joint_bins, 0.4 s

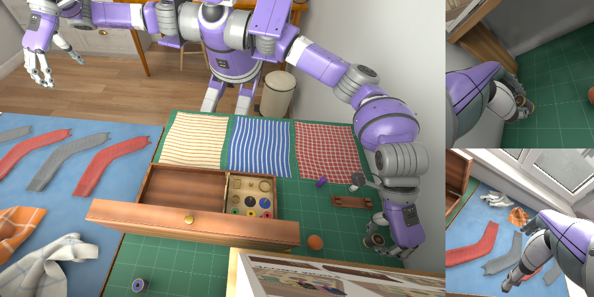R joints 129 69 -54 114 -99 98 -139, 497 -295 1038, 0 0 -100, 100 0 0, 96, tips 15 -12 123, 21 106 124, 4 106 125, -13 107 122. L joints 92 73 -45 69 56 -64 32, 573 613 836, 3 3 -100, -79 -61 -4, 20, tips 15 -29 124, 24 -63 125, 6 -64 125, -10 -41 56. Torso joints 271. Base. Camera 818 304 1379, -55 -21 -81, -36 93 0

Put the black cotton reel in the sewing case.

128 128 128 128 128 128 128 255 128 128 128 128 128 128 128 128 128 128 128 128 113 150 134 176 160 132 108 15 128 128 128 128 128 128 128 128 128 128 128 128 128 128 128 128
